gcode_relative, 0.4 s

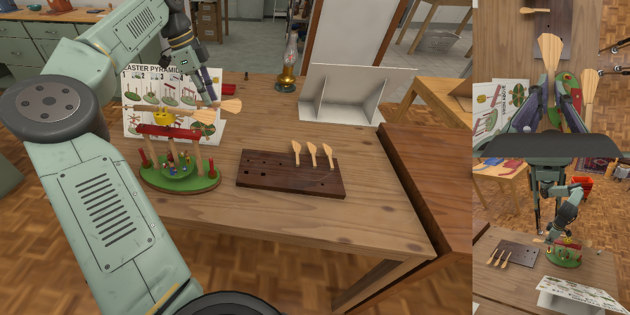R 812 16 284, -7 -31 -95, -98 22 0, 11. Base. Camera 238 -8 592, 72 -7 -69, -10 -99 0

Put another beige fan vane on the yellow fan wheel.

G91 G1 X2.5 Y58.8 Z23.8 A-1.0 B0.2 C38.6 S0.4
